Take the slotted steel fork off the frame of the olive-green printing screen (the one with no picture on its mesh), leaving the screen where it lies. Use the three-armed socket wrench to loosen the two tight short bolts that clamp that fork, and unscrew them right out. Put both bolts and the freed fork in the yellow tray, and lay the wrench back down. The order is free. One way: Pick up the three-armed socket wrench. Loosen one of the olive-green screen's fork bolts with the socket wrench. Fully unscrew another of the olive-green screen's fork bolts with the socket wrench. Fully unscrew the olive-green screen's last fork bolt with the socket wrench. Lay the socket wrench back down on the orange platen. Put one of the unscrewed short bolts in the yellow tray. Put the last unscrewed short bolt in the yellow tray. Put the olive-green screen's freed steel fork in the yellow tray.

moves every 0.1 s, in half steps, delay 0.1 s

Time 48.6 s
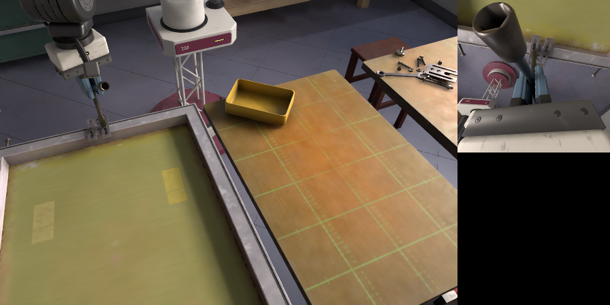C549 R431618396502600493419498441009e443512545

R500500500503594493500
R500498500502594492500
R500500500500592493500
R500498500501592494500
R500500500501594494500
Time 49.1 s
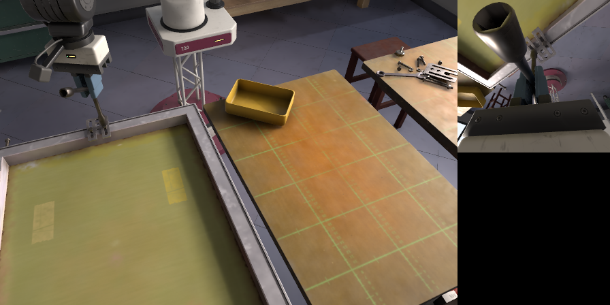C549 R431618396502600492403504524009e443512545

R500498500501594494500
R500500500501592494500
R500498500501592494500
R500500500503594493500
R497500502502598487500
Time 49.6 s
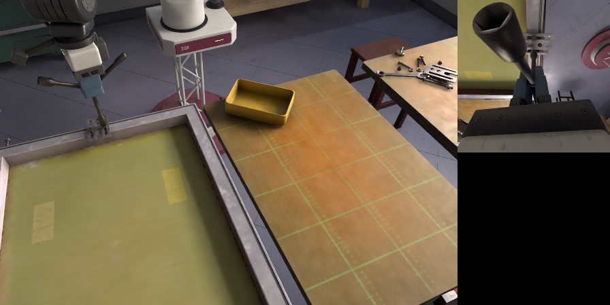C549 R431618396501600493457507590009e443512545

R489500502504604479500
R485500507499608472500
R487502513497610472500
R490502518491604475500
R495504519488596477500
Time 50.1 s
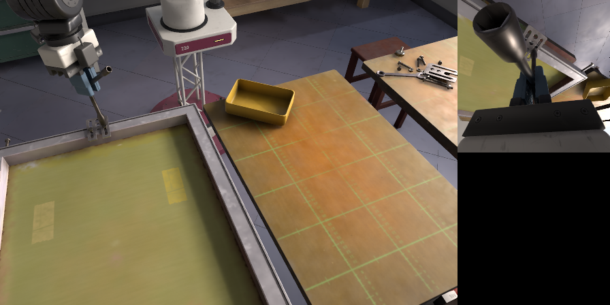C549 R428618398513598486552505585009e440511548

R498504520487582480500
R501502521485564483500
R501504516487542490500
R500506507
R500506500
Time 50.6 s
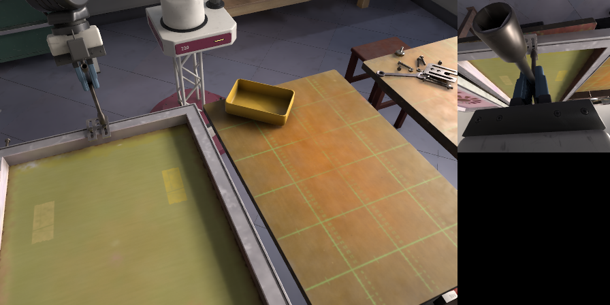C549 R428620403514593466591501541009e440505559

R501502494
R504498491506500501500
R506496487512500504500
R508498486517500508500
R508498486520500509500
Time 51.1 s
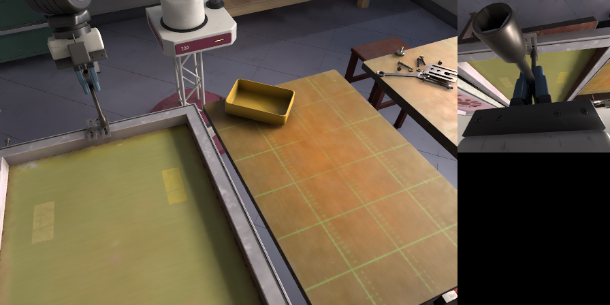C549 R429620400512595472591501541009e441506556

R507498484520500509500
R505498485519500507500
R506500487519500507500
R504504488520502509500
R504504491514500508500
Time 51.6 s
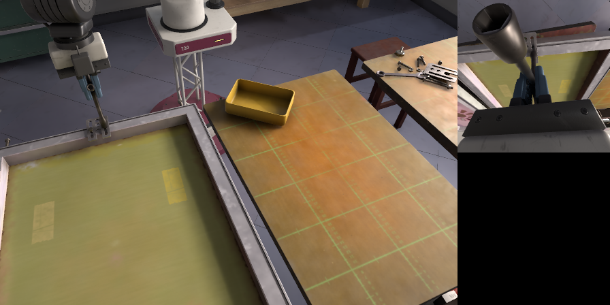C549 R430620397504599489591501541009e442510547

R502502496507500503500
hold
hold
R502502499498478501500
R502500499499454503500
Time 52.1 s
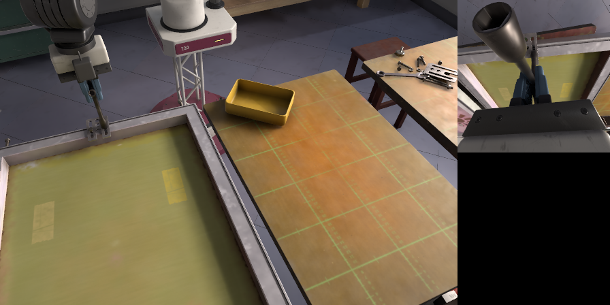C549 R431620396502600494591501542009e443512543

R500500500499432506500
R500500500499418506500
R500500500499410506500
R500500500499408506500
R500500500497406507500
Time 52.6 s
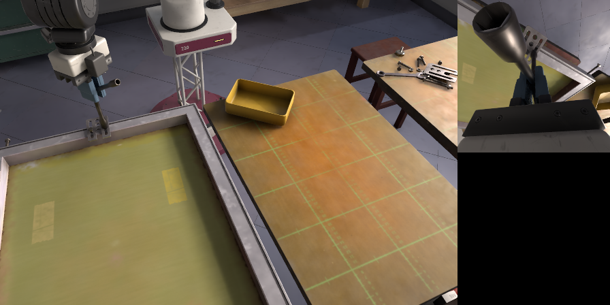C549 R431620396501600494541505591009e443512543

R500500500497404507500
R500500500499404506500
R500498500499404506500
R500498500499404506500
R500500500499406506500
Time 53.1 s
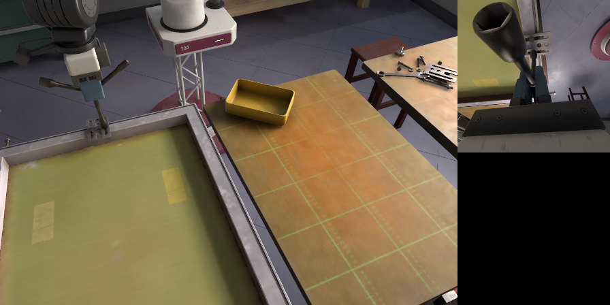C549 R431620396501600493455507589009e443512544

R500500500499406506500
R500498500499406506500
R500498500499404506500
R500498500497404507500
R500500500497406507500
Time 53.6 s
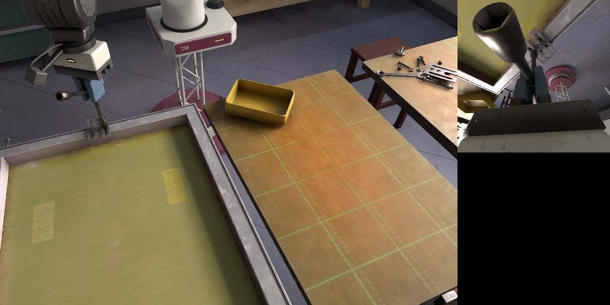C549 R431620396502600493402504521009e443512544

R500500500498406508500
R501498502500404507500
R501498502499404506500
R500500500499404506500
R500500500499404506500
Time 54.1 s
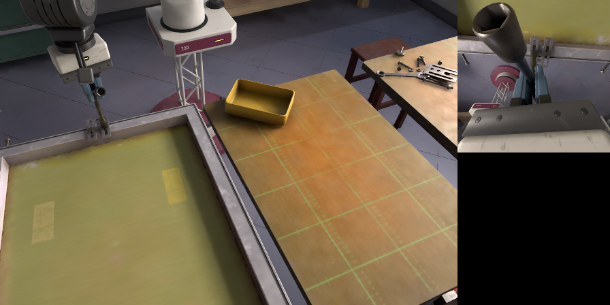C549 R431620396503600493422497437009e443512544

R500500500499406506500
R500498500497406507500
R500498500497404507500
R500498500497404507500
R500500500499404506500
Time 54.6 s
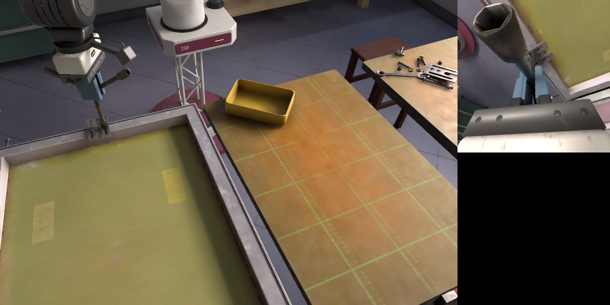C549 R431620396503600493501493400009e443512544

R500500500500404507500
R500500500497406507500
R500498500499416506500
R500498500499430506500
R500494500499458503500
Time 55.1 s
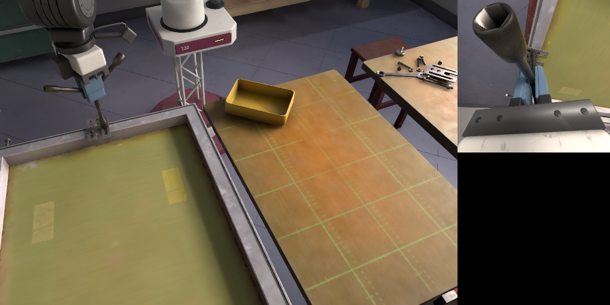C549 R431620396502600494575495434009e443513544

R500486500500492500500
R498484501501518497500
R500490500501536497500
R500496500501556497500
R500498500501576494500
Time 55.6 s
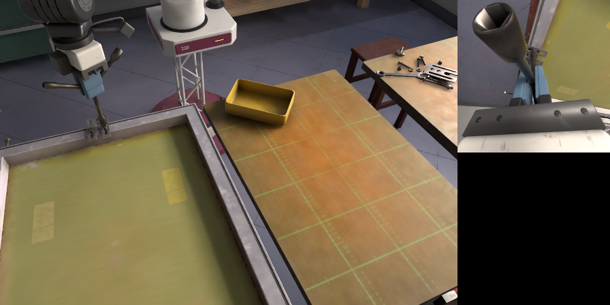C549 R431618396503600494570494428009e443512544

R500500500501588494500
R500500500501594494500
R501498502503596493500
R501498502503596493500
R500500500501596494500
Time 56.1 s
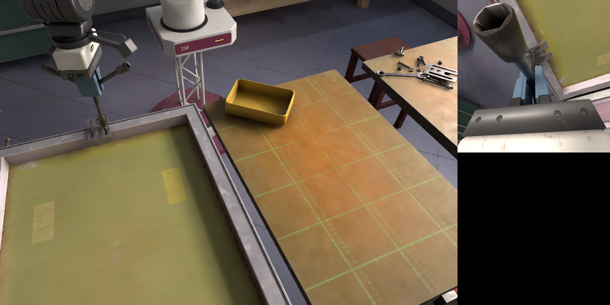C549 R431617396503600494492494400009e443512545

R500500500501594494500
R500498500503594493500
R500498500502594492500
R500498500501592494500
R500500500501592494500
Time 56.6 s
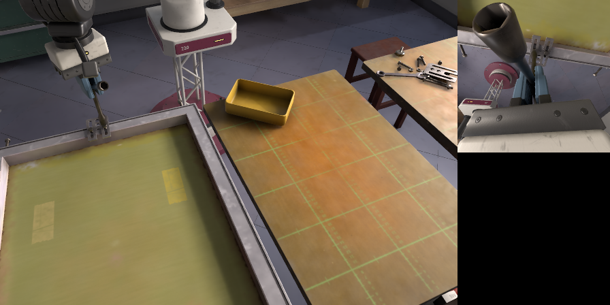C549 R431618396503600493418498443009e443512545

R500500500501594494500
R500498500501594494500
R500498500501592494500
R500500500500592493500
R500500500500594493500
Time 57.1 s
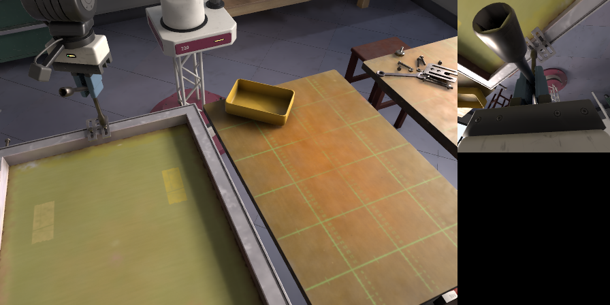C549 R431618396501600492403503526009e443512545

R500498500503594493500
R500498500503592493500
R500500500501592494500
R500500500501594494500
R496500500502598487500
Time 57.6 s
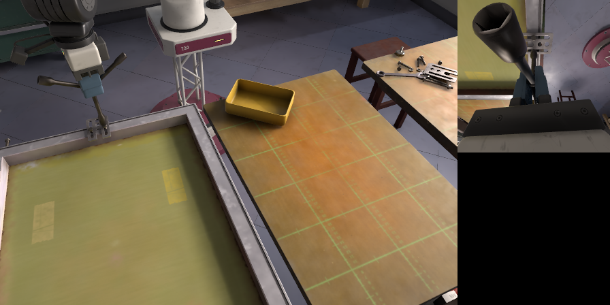C549 R431618396501600493458507591009e443512545

R488500503502604477500
R485500507499608472500
R487502513497610472500
R492502517491604475500e491474536
R495504519488596477500
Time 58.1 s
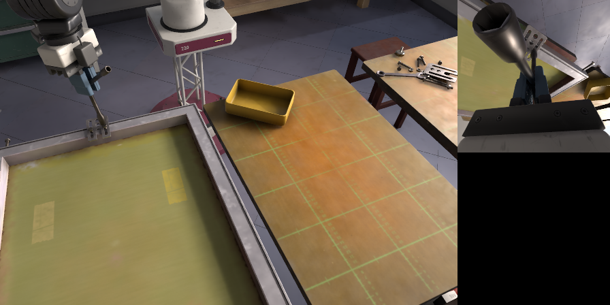C549 R428618398514598486554505584009e440511548

R499504522486580481500
R501502521485562483500
R501504513489538490500
R499506506495516496500
R501506502
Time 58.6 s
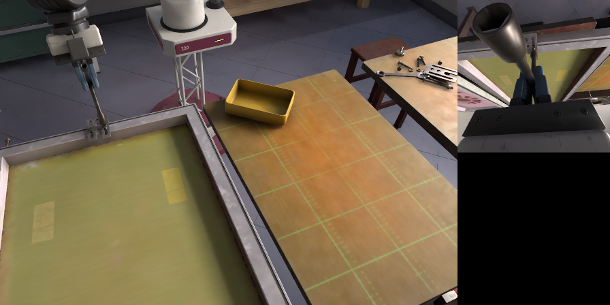C549 R428620402514593467591501541009e440505558

R502500496
R505498490504500502500
R506498487513500506500
R507498484519500507500
R507498484520500509500
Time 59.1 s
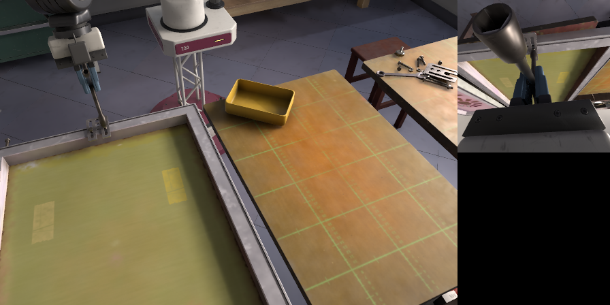C549 R429620400511595472592501540009e441506556

R508496486520500509500
R506498487519500507500
R504502488519500507500
R504502488520500509500
R504500491514500508500
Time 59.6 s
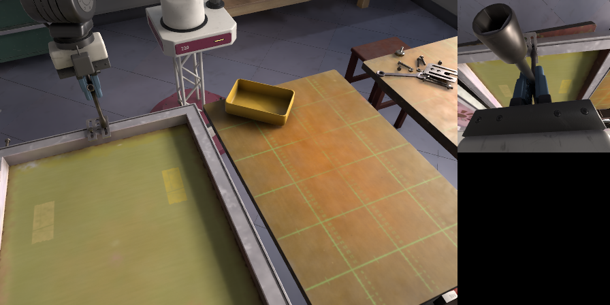C549 R430620397504599490592501540009e442510547

hold
hold
R500500500500478500500
R501500502499454503500
R501500502499434506500
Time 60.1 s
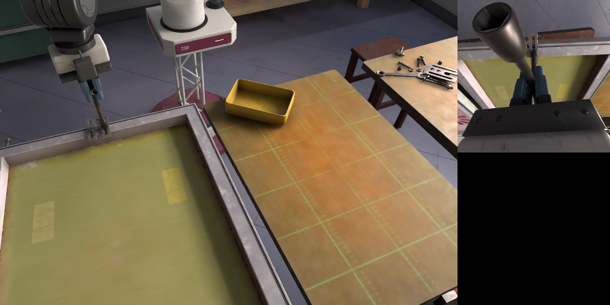C549 R431620396502600494586501550009e443512543

R502498499499420506500
R500498500499410506500
R500500500499406506500
R500500500499406506500
R500498500499406506500
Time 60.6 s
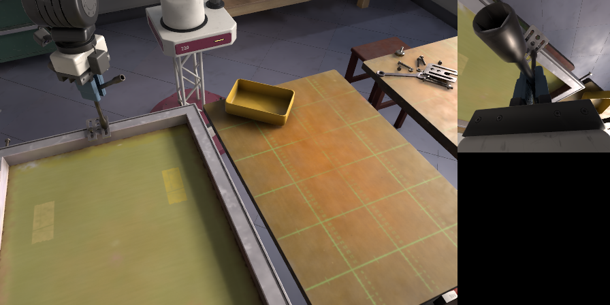C549 R431620396501600494525506597009e443512544

R500498500499404506500
R500498500499404506500
R500498500497404507500
R500498500497404507500
R501498502499406506500
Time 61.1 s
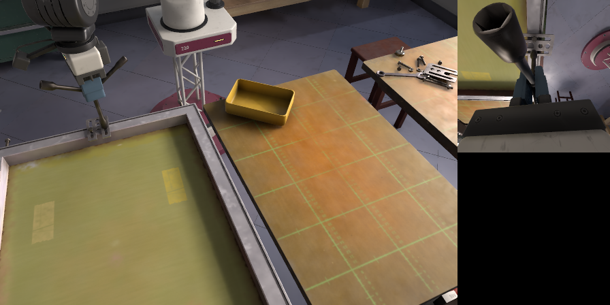C549 R431620396501600493440507580009e443511544

R501500502499406506500
R500498500499404506500
R500498500499404506500
R500498500497404507500
R500500500497404507500
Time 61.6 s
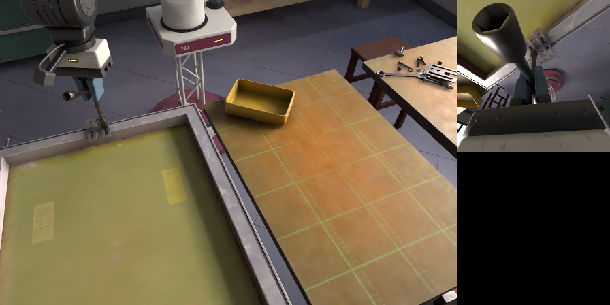C549 R431620396502600492400502503009e443511544

R500500500500406507500
R500500500500406507500
R500498500497404507500
R500498500497404507500
R500498500499404506500
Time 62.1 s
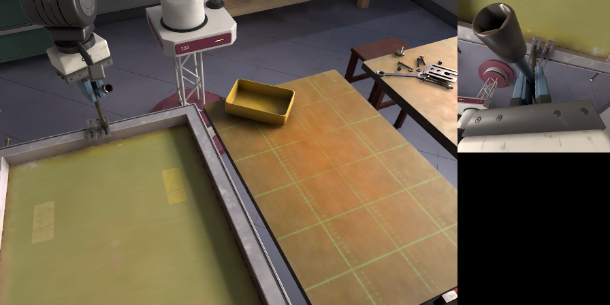C549 R431620396503600493435496424009e443512544

R500500500499406506500
R500500500499406506500
R500500500497404507500
R500500500497404507500
R500498500499404506500
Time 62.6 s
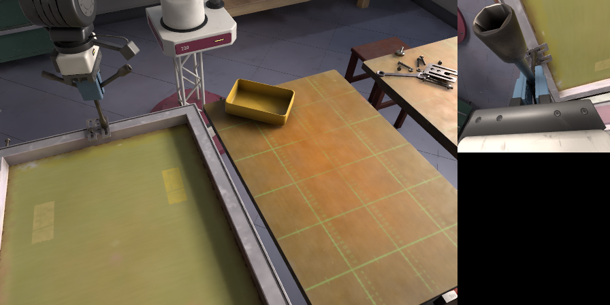C549 R431620396503600493509493401009e443512544

R500498500499406506500
R500498500499416506500
R500498500499428506500
R501494502499458503500
R501486502500492500500
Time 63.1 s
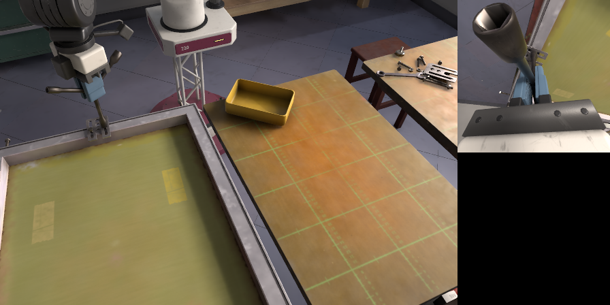C549 R431619396502600494581495442009e443512544

R501486502501518497500
R500492500501536497500
R500498500501556497500
R500498500502576496500
R500500500503588493500
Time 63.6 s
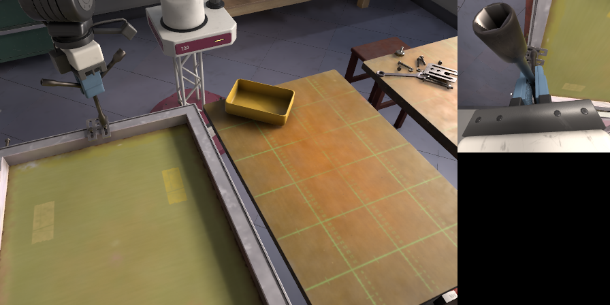C549 R431617396503600494559493419009e443511545

R500500500501594494500
R500500500501596494500
R500498500503596493500
R500498500503596493500
R500500500501596494500
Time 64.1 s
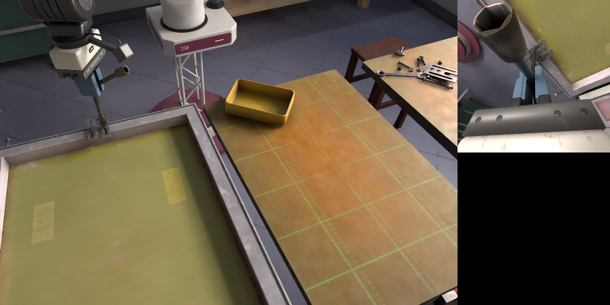C549 R431617396503600494475495403009e443511545

R500500500501594494500
R500500500500592493500
R500498500500592493500
R500498500503594493500
R500498500503594493500
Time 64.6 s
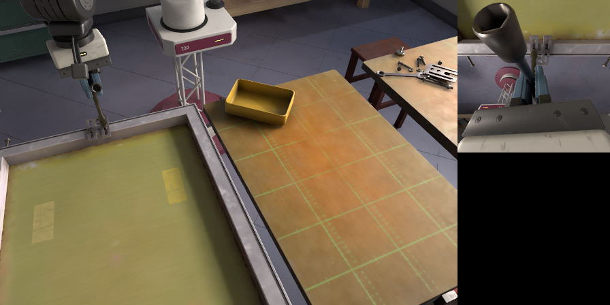C549 R431617396503600492413498450009e443511545

R500500500501592494500
R500500500501592494500
R500498500501594494500
R500498500501594494500
R500498500501592494500
